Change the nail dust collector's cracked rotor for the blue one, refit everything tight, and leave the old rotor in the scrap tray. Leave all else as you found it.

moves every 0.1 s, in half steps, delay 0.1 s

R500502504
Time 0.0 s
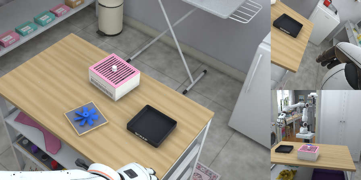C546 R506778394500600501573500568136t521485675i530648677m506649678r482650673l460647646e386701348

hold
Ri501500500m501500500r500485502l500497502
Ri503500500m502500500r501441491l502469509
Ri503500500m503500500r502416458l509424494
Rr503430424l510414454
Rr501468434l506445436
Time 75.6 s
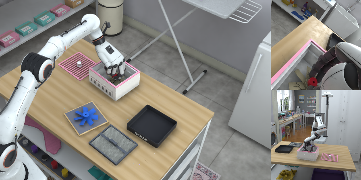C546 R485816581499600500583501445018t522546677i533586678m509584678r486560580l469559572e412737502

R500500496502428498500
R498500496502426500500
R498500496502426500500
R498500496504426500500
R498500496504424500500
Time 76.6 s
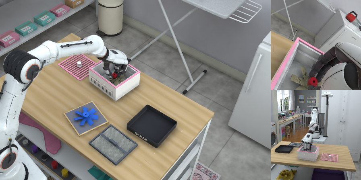C546 R485816581500600498574501567018t521547676i533587678m509586678r485561579l469559572e410714476

R500500496502460502500
R500502496502460502500
R498502496502458502500
R498502496502458502500
R500502496502458502500
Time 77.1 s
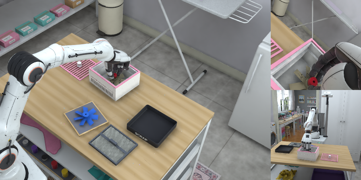C546 R485816581500600499546501589018t521547676i533587678m509586678r485561579l469559572e414715474

R498502496502454502500
R498502496500448504500
R498502496500440504500
R500502496500434504500
R498502496500430504500m500492497
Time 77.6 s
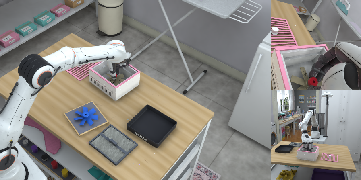C546 R485816581501600499493501600018t520547676i533587678m509586678r485561579l469559572e425723478

R498504494500428504500
R498504496498426502500
R498504496498436502500
R498504494498448504500
R498504494498452504500t502511497i500496499
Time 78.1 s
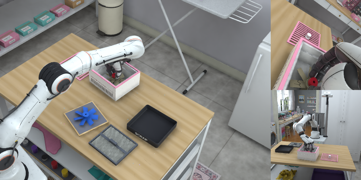C546 R486815581502600501435501576018t519547677i533586678m509586678r485561579l469559572e437742489

R498504494496468504500t501505498i500498499m500496498
R498504494496490502500t501500500i499500500m500499500
R496504494498514502500t500499500i500501500m500501500
R498502494498532502500t500499500i500502500m500502500
R500502494500542500500t500498500i500503500m500502500
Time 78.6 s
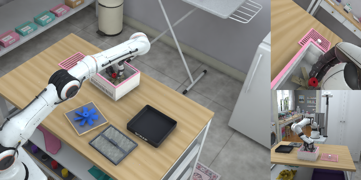C546 R485816581500600500427500568021t519545677i533587678m509588679r485561579l469559572e438746490

R500502496502550498500t500497500i500504500m500503500
R498498496502562498500t501496500i500504500m500504499r500499502l500499502
R498498498502572498500m500504499r500497509l501497508
R498496498502574498500t502499500m500502499r500498506l501498505
R500498498502572498500m500499500r501496506l502497505
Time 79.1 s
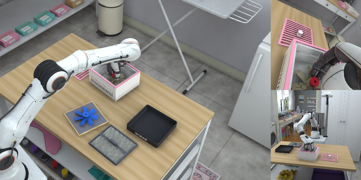C546 R485816581499600498474501597031t520541677i533592678m509593678r486559585l469557577e427725480

R498498498504566496500m500499500r501498505l501498504
R498498498502562496500r500498505
R498496500502556496500
R498498500502548496500r500501502l500501502
R498498498500544496500r500501502
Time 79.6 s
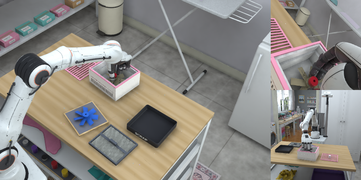C546 R485816580498600499528501596030t521541677i533592678m509592678r486556591l470554582e417717475

R498498500500542498500r500501502l500501502
R498498500500540498500
R498500500500540496500
R498498500500540496500
R498498500500540498500
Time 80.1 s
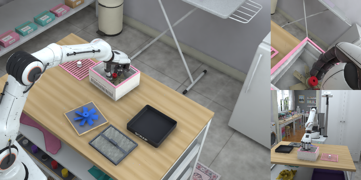C546 R485816580498600500564501577030t521541677i533592678m509593678r486557594l470556585e411714475

R498498500500544498500
R500500500500546498500
R498500500498554498500
R500500500498564498500
R500498500500572498500
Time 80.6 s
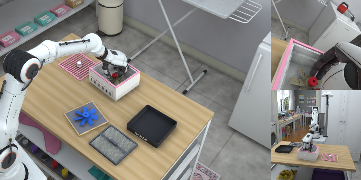C546 R485816580498600500590501543030t521541677i533592678m509593678r486557594l470556585e408715479

R500500500500574498500
R498502500498574498500
R498502500498574498500
R500502498498572500500
R498502498498570500500
